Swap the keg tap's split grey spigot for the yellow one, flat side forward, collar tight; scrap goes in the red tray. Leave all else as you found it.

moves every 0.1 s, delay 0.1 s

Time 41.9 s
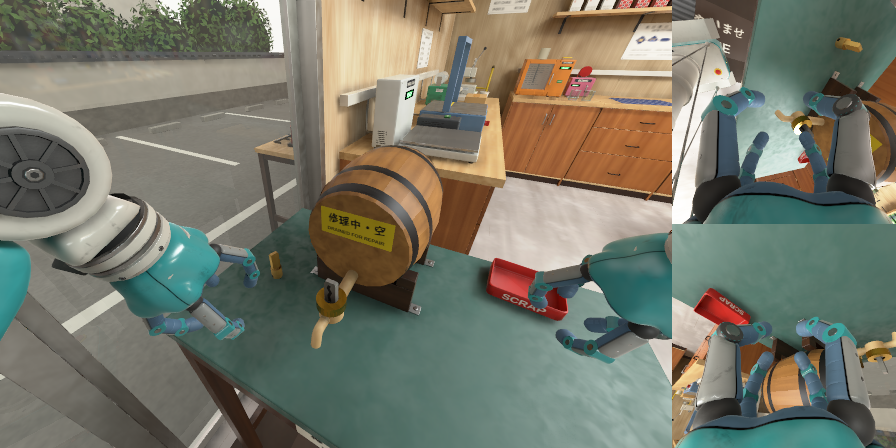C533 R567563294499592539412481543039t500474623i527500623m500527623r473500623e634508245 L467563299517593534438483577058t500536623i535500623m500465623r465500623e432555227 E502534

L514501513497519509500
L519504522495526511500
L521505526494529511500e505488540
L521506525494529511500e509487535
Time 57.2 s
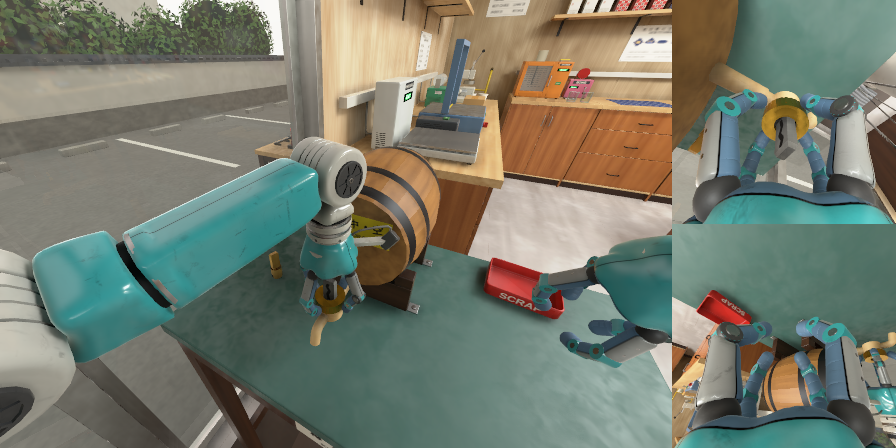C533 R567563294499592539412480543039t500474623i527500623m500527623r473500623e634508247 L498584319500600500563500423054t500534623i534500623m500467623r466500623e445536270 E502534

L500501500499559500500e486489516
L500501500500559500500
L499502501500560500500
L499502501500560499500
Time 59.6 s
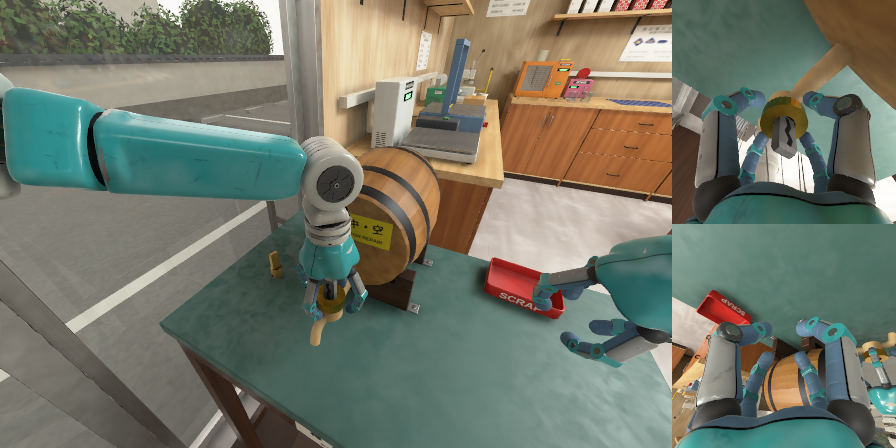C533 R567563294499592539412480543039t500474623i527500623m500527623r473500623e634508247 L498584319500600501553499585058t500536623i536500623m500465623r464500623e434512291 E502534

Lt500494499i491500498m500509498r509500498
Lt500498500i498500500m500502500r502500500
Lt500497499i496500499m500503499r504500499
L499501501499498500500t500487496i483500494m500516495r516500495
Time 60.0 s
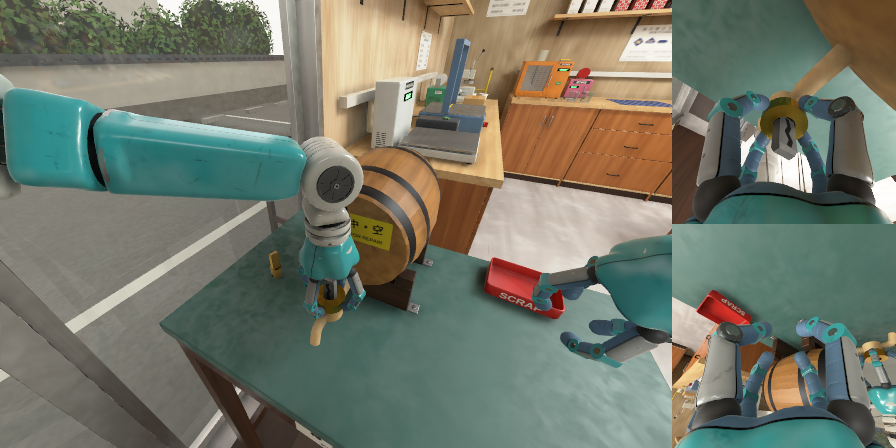C533 R567563294499592539412480543039t500474623i527500623m500527623r473500623e634508247 L498584319500600501553499585047t500530623i530500623m500470623r470500623e434513291 E502534

L499501501499488500500t500479492i471500487m500527488r528500488
L499502501500475500500t500476489i468500483m500531484r532500484
L499501501500459500500r531500484
L499501501500447500500
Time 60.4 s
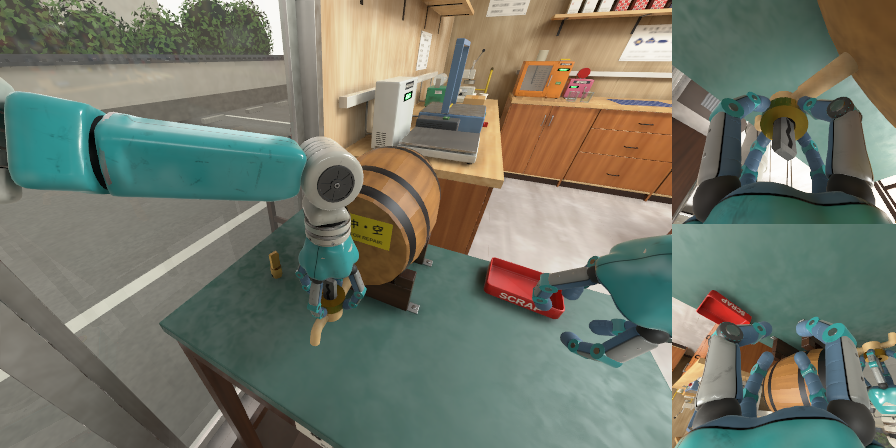C533 R567563294499592539412480543039t500474623i527500623m500527623r473500623e634508247 L498584319500600501530499596042t500528623i528500623m500473622r473500623e434514290 E502534

L499501501500441500500i469500484
L499501501500441500500e501507495
L499501501499441500500
L499501501499440500500
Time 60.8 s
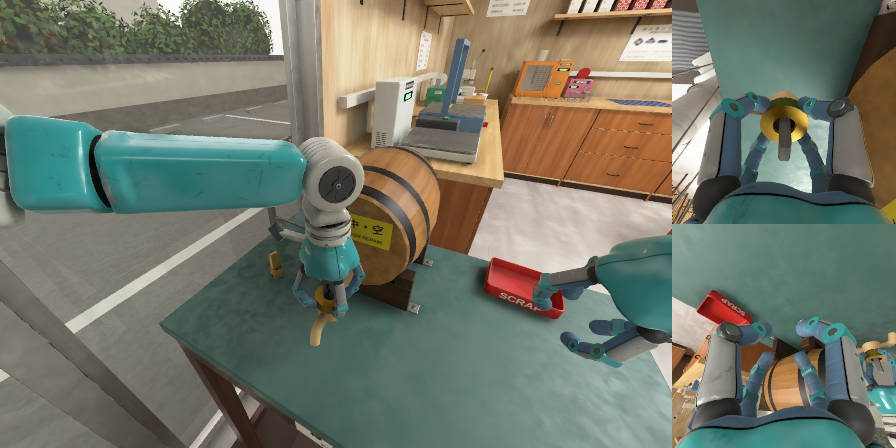C533 R567563294499592539412480543039t500474623i527500623m500527623r473500623e634508247 L498584319500600501447499585042t500528623i528500623m500473622r473500623e434519287 E502534

L499501501500440501500
L499501501500441501500
L499501501499440500500
L499500501499440500500
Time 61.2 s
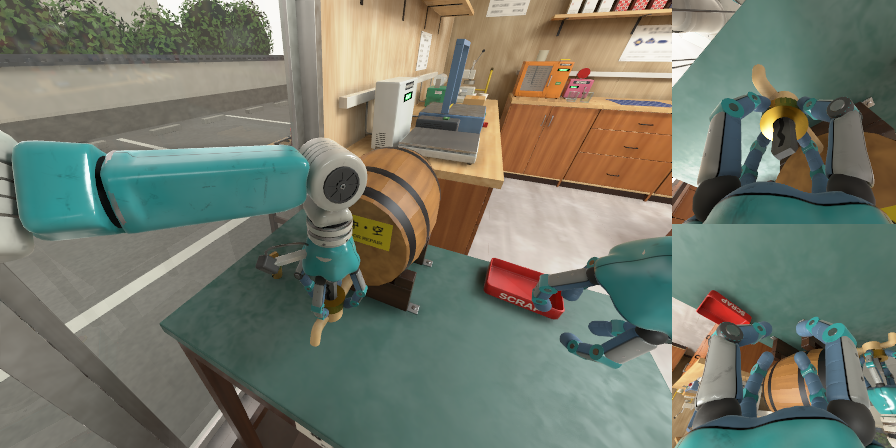C533 R567563294499592539412480543039t500474623i527500623m500527623r473500623e634508247 L498584319499600500400499502042t500528623i528500623m500472622r473500623e436524283 E502534

L499500501500440500500
L499500501500441500500
L499500501500441500500
L499500501500440500500
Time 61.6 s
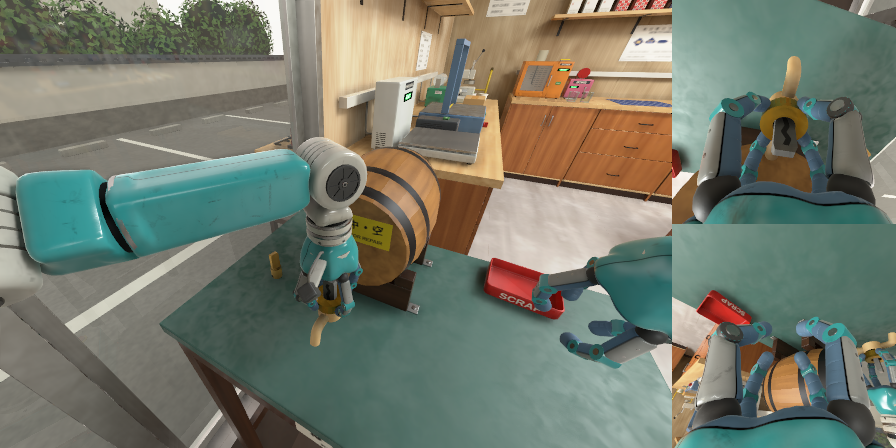C533 R567563294499592539412480543039t500474623i527500623m500527623r473500623e634508247 L498584319499600500427500432042t500528623i528500623m500472622r473500623e438529279 E502534

L499500501500440500500
L499500501499440500500
L499500501499440500500e509508490
L499500501500441500500
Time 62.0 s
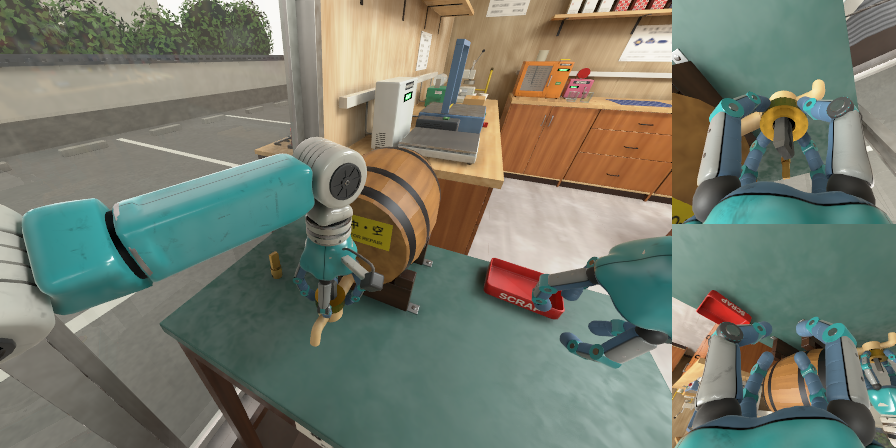C533 R567563294499592539412480543039t500474623i527500623m500527623r473500623e634508247 L498584319500600499518499402042t500528623i528500623m500473622r473500623e442533273 E502534

L500500501500441500500
L499500502500443500500
L499500502500452500500
L500500502500466500500
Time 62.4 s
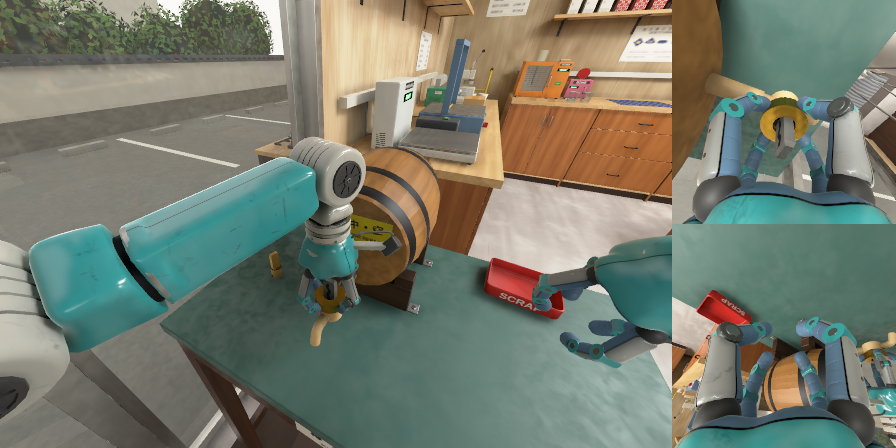C533 R567563294499592539412480543039t500474623i527500623m500527623r473500623e634508247 L498584319500600499579499439042t500528623i528500623m500473622r473500623e447537268 E502534

L500500502500481500500
hold
hold
L499502501500500500500
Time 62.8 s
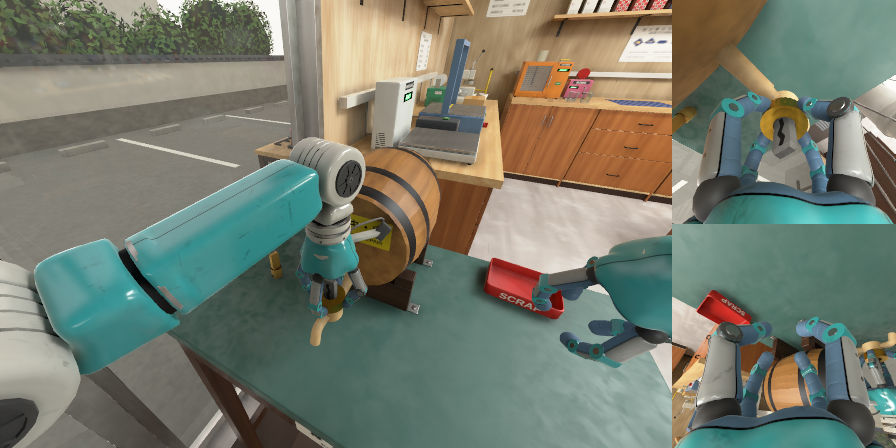C533 R567563294499592539412480543039t500474623i527500623m500527623r473500623e634508247 L498584319500600499592500460042t500528623i528500623m500473622r473500623e449537267 E502534

hold
hold
hold
L500501501500501500500t500481491i473501487m500526487r527501487
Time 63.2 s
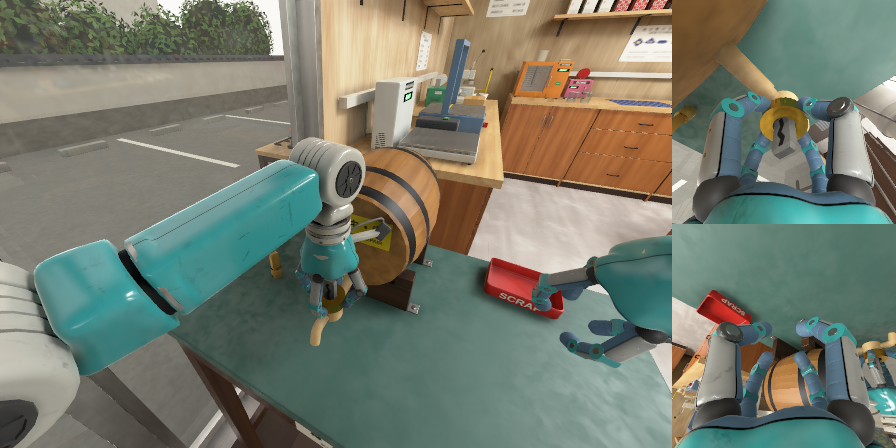C533 R567563294499592539412480543039t500474623i527500623m500527623r473500623e634508247 L498584319500600499592500460042t500528623i528500623m500473622r473500623e449537267 E502534

L500500502500502500500t500492497i488500496m500512496r512500496
Lt500501500i501500500m500499500r499500500
L500500501500503499500t500502500i502500500m500498500r498500500
L500501501500512499500t500503500i503500500m500497500r498500500
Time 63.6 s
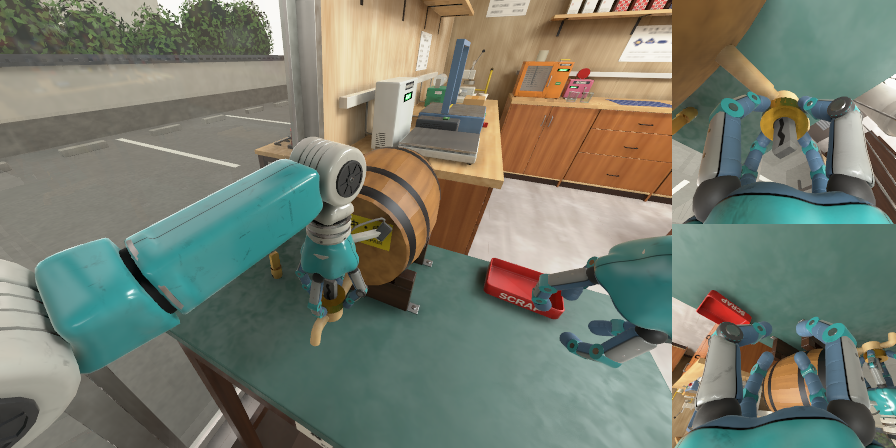C533 R567563294499592539412480543039t500474623i527500623m500527623r473500623e634508247 L498584319500600499591500458046t500530623i529500623m500471623r471500623e449537267 E502534

L500502501500525500500t500503500i503500500m500497500r497500500
L499503501500540500500t500504500i505500500m500495500r495500500
L499503501500552500500t500504500r495500500
L499503501500558499500
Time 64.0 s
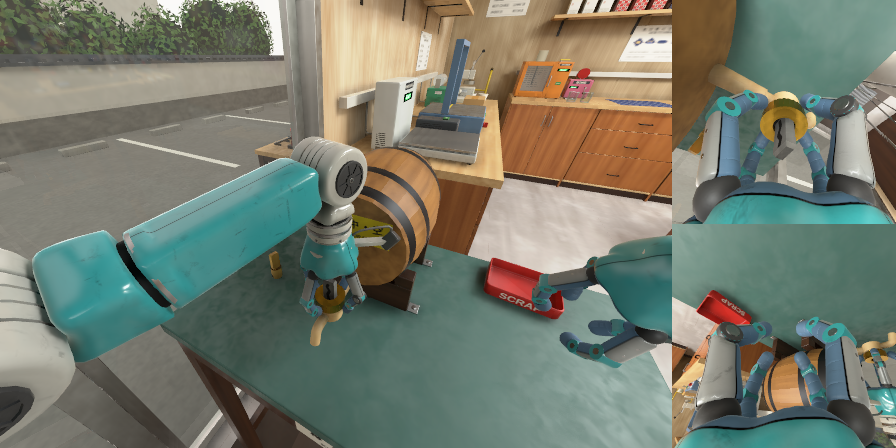C533 R567563294499592539412480543039t500474623i527500623m500527623r473500623e634508247 L499584319500600500564500423053t500533623i533500623m500467623r467500623e445535270 E502534

L499502501500560499500i502500500
L499502501500560500500
L499502501500560500500
L499502501499559500500
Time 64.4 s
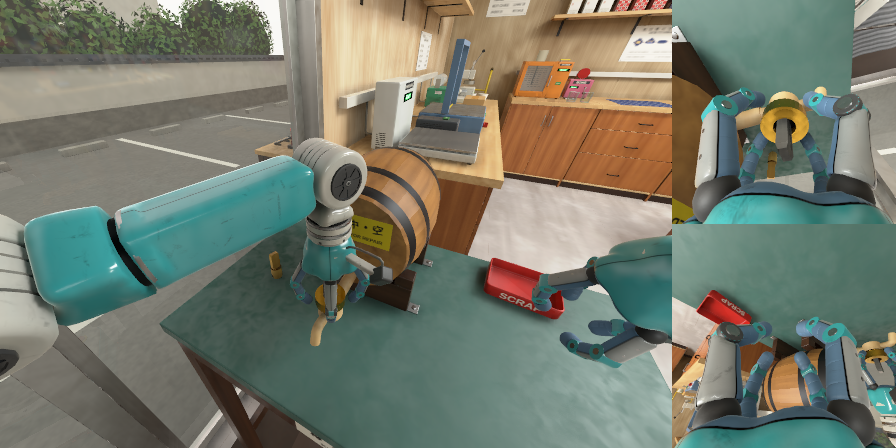C533 R567563294499592539412480543039t500474623i527500623m500527623r473500623e634508247 L498584319499600500470500404058t500535623i535500623m500465623r464500623e441532276 E502534

L499501501500559500500e490486515
L499501501500559499500
L499502501500560499500
L499502501500559500500
